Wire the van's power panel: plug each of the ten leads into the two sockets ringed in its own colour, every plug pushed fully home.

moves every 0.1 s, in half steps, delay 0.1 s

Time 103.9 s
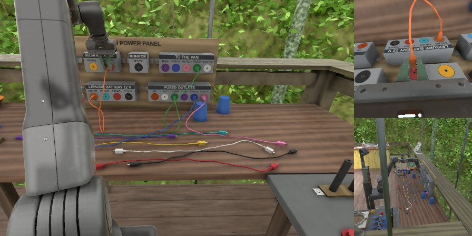C529 R423556462499595532400500496014e439489353

hold
hold
R500496500494500501500
R500494502486500500500
R500494502482500500500
R500494502484500500500
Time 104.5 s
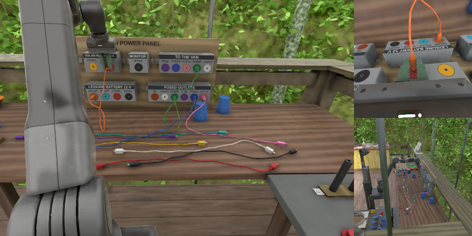C529 R423555463499597524400500496014e438492357

R502494502
R501498506
R501498510500500500500
R500500512
R502500514
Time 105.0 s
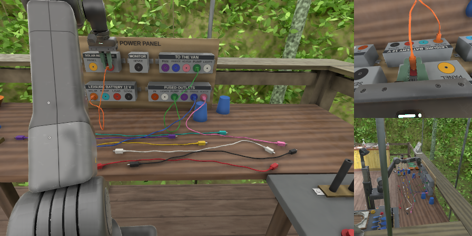C529 R423555465499598519400500496014e438496362

R502500516
R500500516
hold
hold
R500502516508500501500
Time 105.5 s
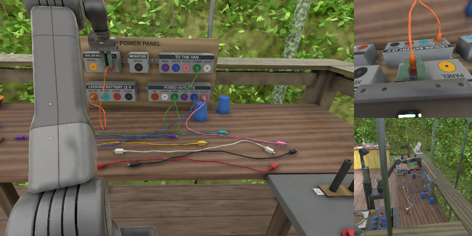C529 R423555465499598518400500496014e437498364

R501502522510500501500
R501504524
R501504522
hold
hold
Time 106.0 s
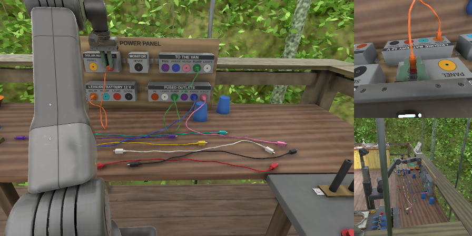C529 R423555467499598519400500496014e437499365

R500502512504500499500
R501498504502500500511
R502498502502500500500
R502498502
hold
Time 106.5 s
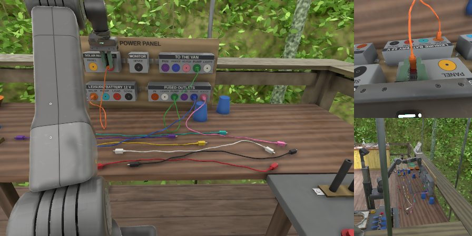C529 R423555467499598519400500497024e437498364

hold
hold
R501494494
R502484488
R503472476500498500500
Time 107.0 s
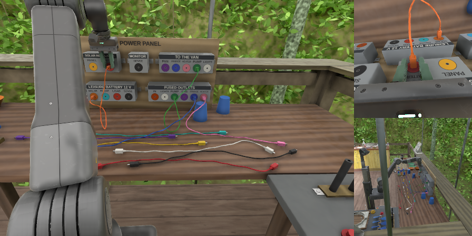C529 R423554466499598520400500497025e437497363

R506466458502490500500
R509472445506478501500
R519494434508470501500
R526520427508466501500
R528536427508464503500
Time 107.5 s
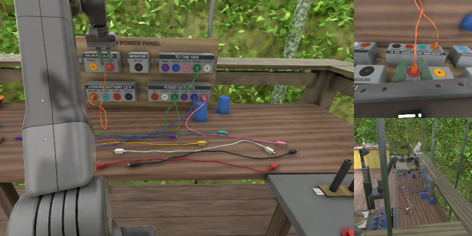C529 R426551452494597524403500476025e443484346

R526540429508462503500
R526544429508462503500
R526546429508464503500
R527546431506464503500
R525548433505462505500
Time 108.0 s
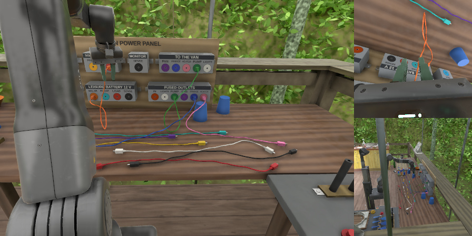C529 R433563433482595527417500445025e451475331

R525548433505462505500
R525548431505464505500
R525550431505464507500
R525552431505462507500
R525552433505462507500
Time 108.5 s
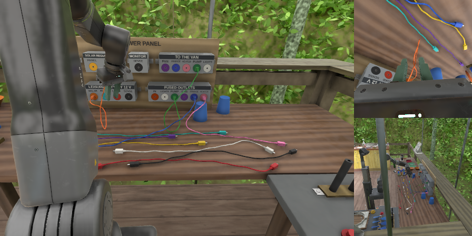C529 R440577416468592524440500420025e456473323

R523552432505462507500
R523554432503462506500
R523554434503462506500
R523558436503462506500
R522558438501462508500
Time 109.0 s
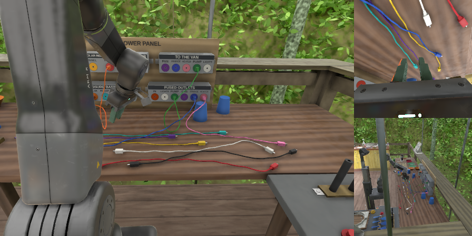C529 R446592398456588514471501404025e460473325

R519558446501462508500
R516556456501464508500
R510546469501468506500
R505534480499472506500
R501518490
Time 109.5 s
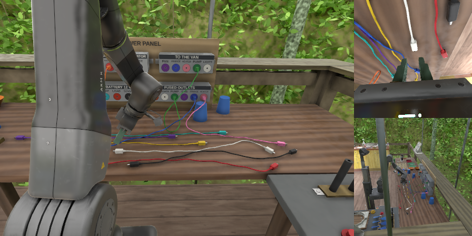C529 R449605388447585499501500400025e464478337

R501506496500494500500
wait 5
R498500498
hold
hold
R500498498
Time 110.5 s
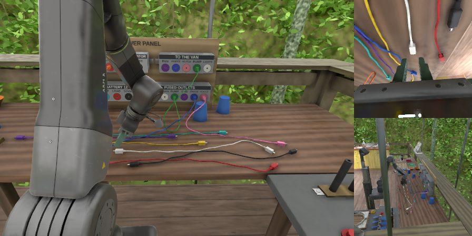C529 R449606388447585498504500400025e464478339

hold
R500504498
R498514498
R498524498500498500500
R498532498
R498530498500498500500
R500520498
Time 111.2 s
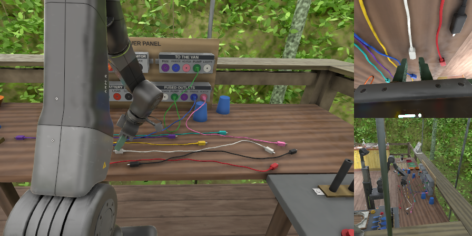C529 R449612387447585497505500400025e464481344

R500510498
R500508498
R500506498
hold
hold
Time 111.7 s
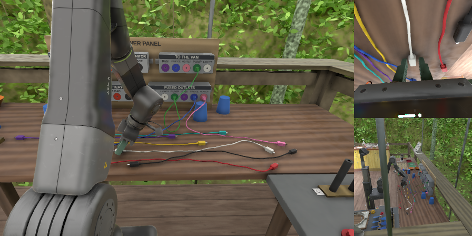C529 R449615387447585497506500400025e465482346

R500498498500500500476
hold
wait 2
R498500500
hold
hold
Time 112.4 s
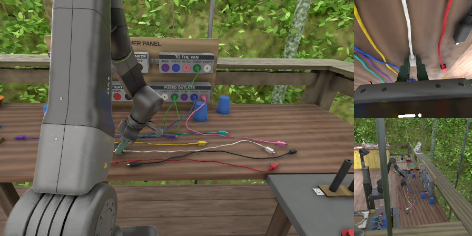C529 R449614387447585497506500400014e465482346

hold
R502484502
R505468507500502500500
R512454518500510500500
R518448531500522500500
R525442544500530500500
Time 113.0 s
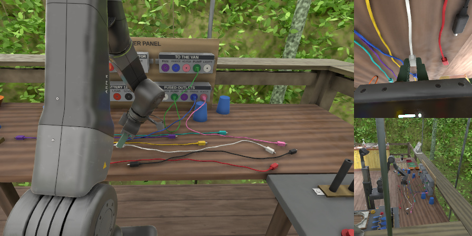C529 R451606392447585501497500400014e465479340

R528442550500534500500
R529442554500536500500
R531442555502538500500
R531444555502538500500
R531446557500538500500
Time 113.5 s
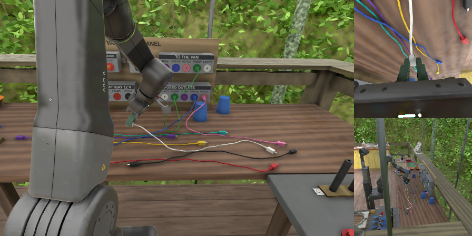C529 R460591406450585519465500406014e467475331

R533448559500538500500
R535450559500538500500
R536454561500538500500
R536460563502538500500
R539468568502538498500
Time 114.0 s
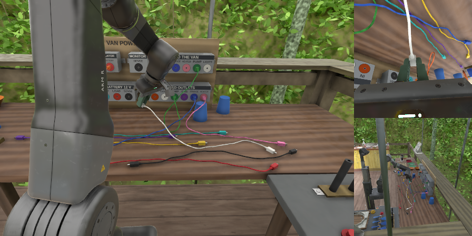C529 R469578423459585534435499424014e467475330

R541476570500536498500
R541488572500536500500
R539502572502538500500
R539516570502538500500
R535530567500538498500
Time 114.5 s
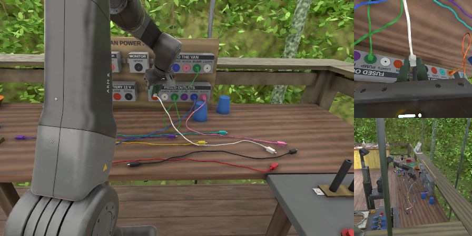C529 R480577442474585546413499451014e468479339

R532542563500538498500
R527546558502538500500
R523546552502538500500
R518544545500536498500
R511534536500532498500
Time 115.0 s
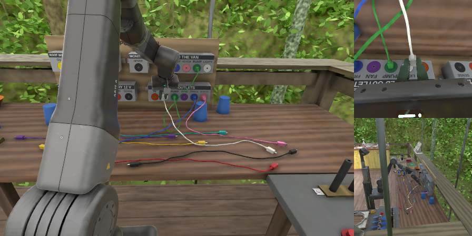C529 R487589457491585552401500483014e468487353

R505520527502528500500
R502508514502516500500
R500502502500506500500
hold
hold
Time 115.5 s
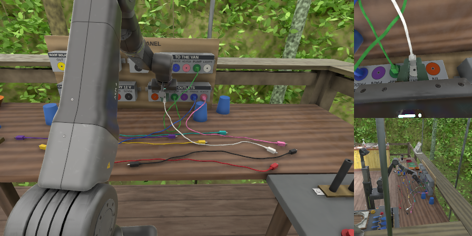C529 R488592461498585553400500497014e467489357

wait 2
R500500514
R498500528
R498500532
R497498524
R500498518
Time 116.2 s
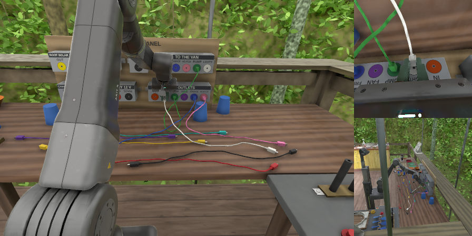C529 R488592467498585553400500496014e467492361

R500498516
R500498516502500498500
R499500522504500499500
R499502522506500501500
R499504526
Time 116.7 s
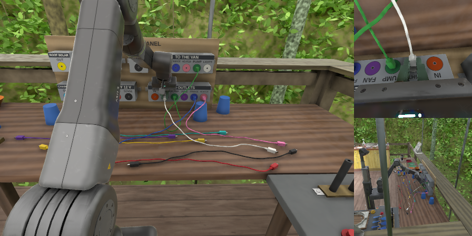C529 R488592469498585552400500496014e467494363

R499504522506500499500
hold
R500504518
hold
hold
R501502510504500501500
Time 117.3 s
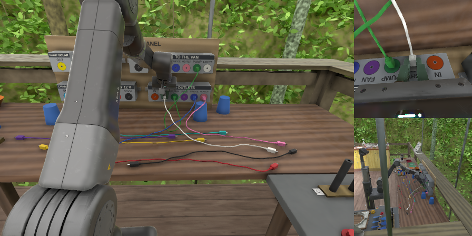C529 R488592470498585553400500496014e467494363

R500498502502500500511
R500498500
hold
hold
hold
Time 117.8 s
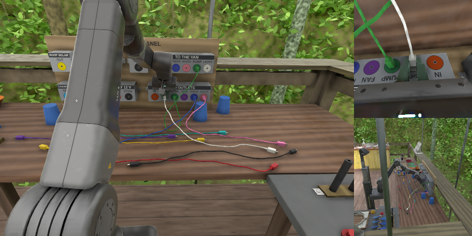C529 R488592471498585553400500496025e467494363

hold
R501494496
R500484488
R501472476500502500500
R507460461500510500500
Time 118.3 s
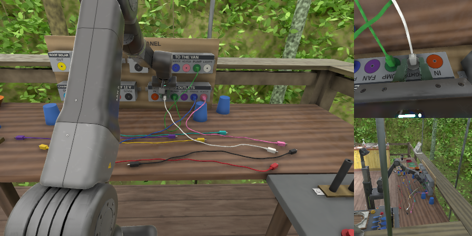C529 R488589468498584554400500497025e466492360

R517454450500520500500
R530456439500530500500
R543462433500536500500
R552468430500538500500
R556474431498538500500
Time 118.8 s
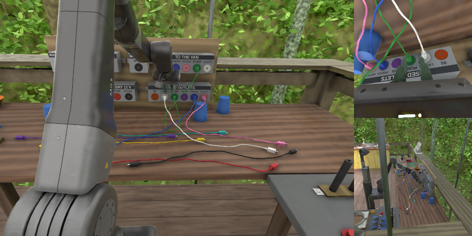C529 R498578451514584552404499527025e466482346

R559478433498538500500
R563482434500538500500
R567486434500538498500
R569490436500538498500
R571494439500536500500
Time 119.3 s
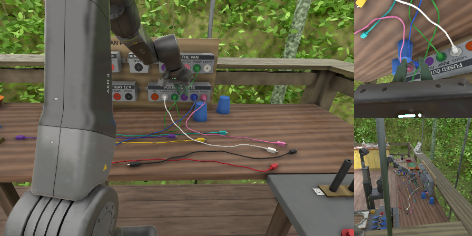C529 R514575436530584545417500556025e469477336

R572498441500536500500
R576502443500538500500
R576506447498538500500
R577510450498538500500
R579514454500538500500
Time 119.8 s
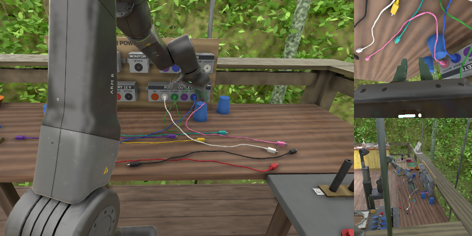C529 R534576421542585532440500580025e474477334

R578518456500538498500
R578520458500536498500
R578524462500536500500
R579526464500538500500
R579528466500538500500
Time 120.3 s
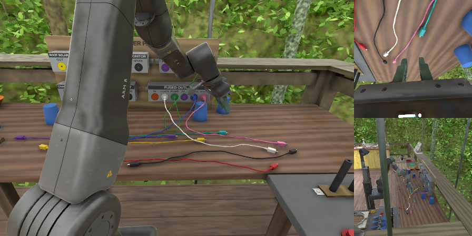C529 R556582411550585515471500596025e483481339

R577528466500538498500
R577530468500538498500
R575532468500536500500
R575534470500536500500
R573536469500536498500
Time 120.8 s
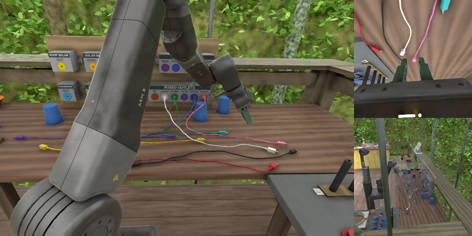C529 R579592402552585496509500600025e495490348

R571538469498538498500
R569538467500538500500
R562538470500536500500
R550536470500536500500
R533534478500532498500
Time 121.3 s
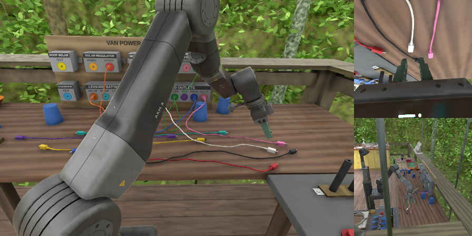C529 R594602395548585479539500592025e509502355

R518528486500526498500
R505514493500516500500
R501504496
hold
R498498498
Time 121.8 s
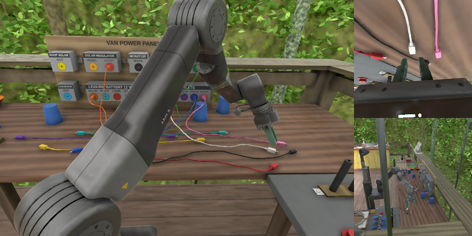C529 R597606393545585473550500586025e513506357

hold
hold
hold
R496496497
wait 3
R498508498
R500518498
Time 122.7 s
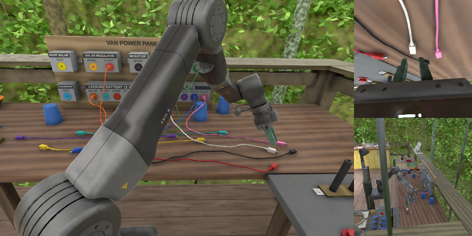C529 R597606393546585473550500586025e513506357

R500528498500498500500
R500532498
R498526500
R498514500
R498508498
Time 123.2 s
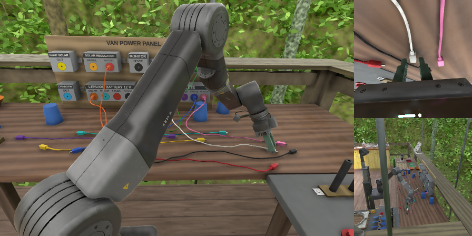C529 R597613393546585474550500587025e514510359

R498506498
hold
hold
R498498498500500500476
hold
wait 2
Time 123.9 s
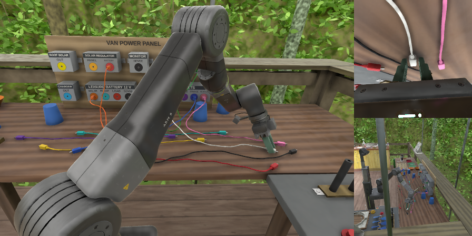C529 R597615393546585474550500587025e515510360

hold
hold
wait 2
R496486501
R494472503500498500500
R488458513500488500500
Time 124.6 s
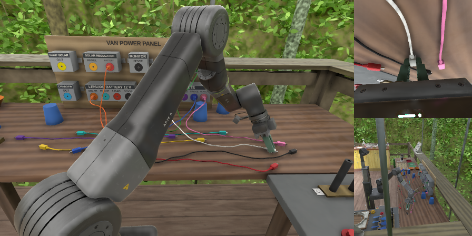C529 R597613393546585474549500587014e514509359

R481452520500478500500
R474448529500468500500
R469448534500462500500
R467450538502460500500
R464452540502460500500
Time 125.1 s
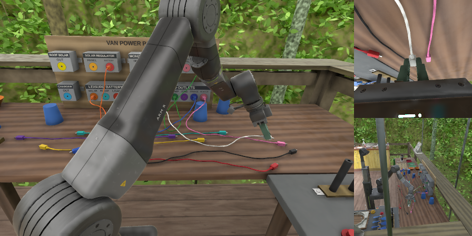C529 R591601400551585486526501597014e505499355

R462454541500460500500
R462454541500462500500
R462456541500462500500
R460456543500460500500
R460456543500460500500
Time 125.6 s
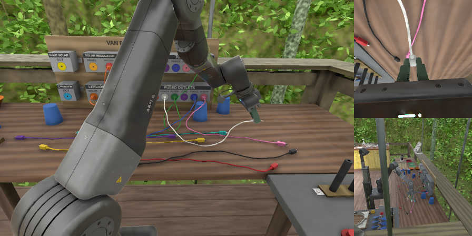C529 R581589412552585505489500599014e497492350

R460456543502460500500
R458458543502460502500
R458458545500460500500
R458460545500460500500
R458460545500462500500
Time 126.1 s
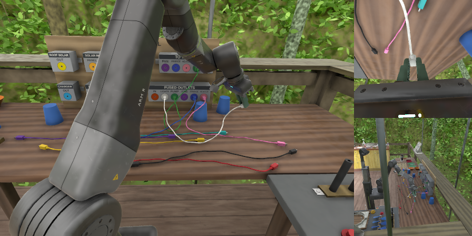C529 R571578424547585524454500589014e490487346

R456458545500462500500
R456460545500460500500
R456460543500460502500
R456460545500460502500
R456462547502460500500
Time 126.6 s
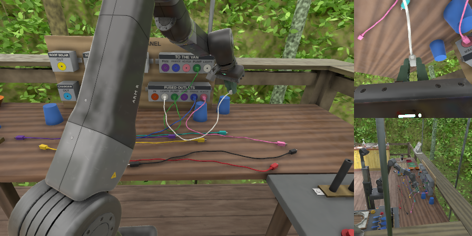C529 R559568437535586539425500567014e487485345

R456464547502460500500
R456464545500460500500
R457464547500460500500
R457466549500460500500
R459468549500460500500
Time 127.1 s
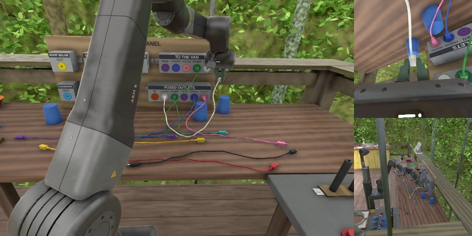C529 R548559450518585549406500535014e486487348

R463474548500460500500
R468482544502460500500
R477490537502464500500
R486496526500472500500
R494498513500484500500
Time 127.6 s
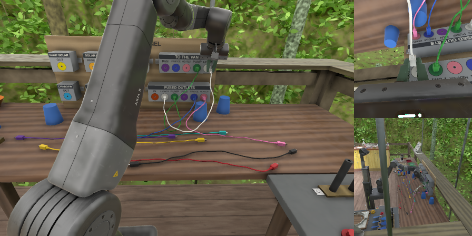C529 R540554462500585552400500501014e489492355

hold
hold
hold
hold
hold
R496500514
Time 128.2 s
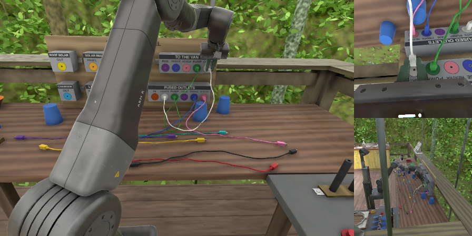C529 R540554463498585552400500496014e489493356

R496500528
R496502530
R497498522
R498496518
R498496516
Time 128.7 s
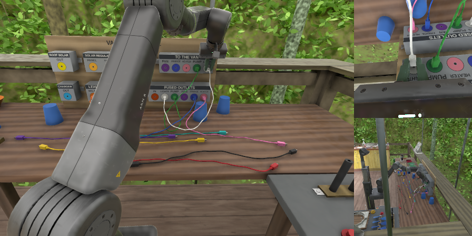C529 R540555470498585552400500496014e490498361

R498500516
R497500520
R497502522504500499500
R499504524506500499500
hold
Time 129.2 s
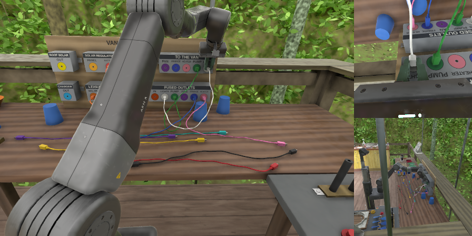C529 R540555472498586551400500496014e491500364

R498504518
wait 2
R499500508
R498498502502500500511
R498498500
hold
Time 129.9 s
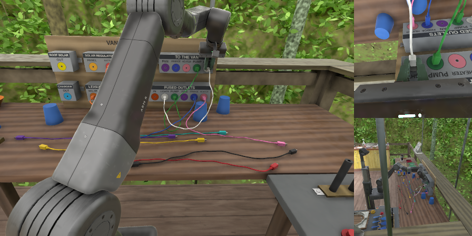C529 R540555472498586551400499496014e491500364

hold
hold
hold
R499492494
R500480484
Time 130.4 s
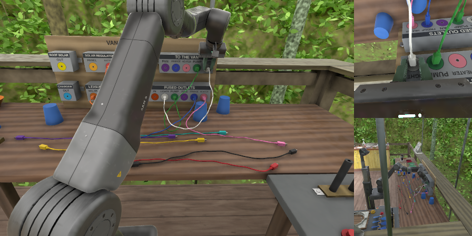C529 R540555473498585552400500496025e491499363

R496468471500498498500
R476466454500488498500
R453474443500478500500
R429494440500470500500
R413514440500464500500
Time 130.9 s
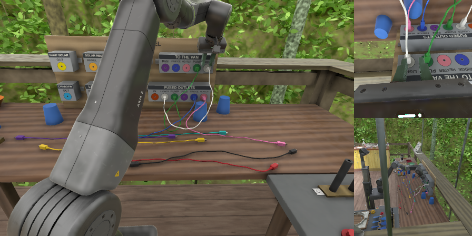C529 R534549463493585552401500485025e486489352

R403524441500460500500
R403528441500460500500
R403530441500460500500
R403532443498460502500
R405532443498460502500
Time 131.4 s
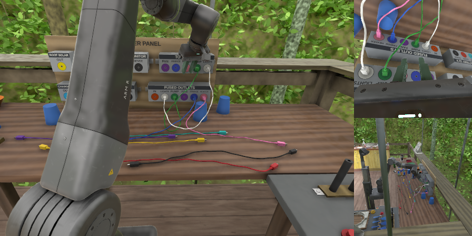C529 R506557446473585545415500448025e478481341

R405532443500460500500
R405532443500460500500
R405534443500460500500
R407536443500460500500
R407534443500460502500
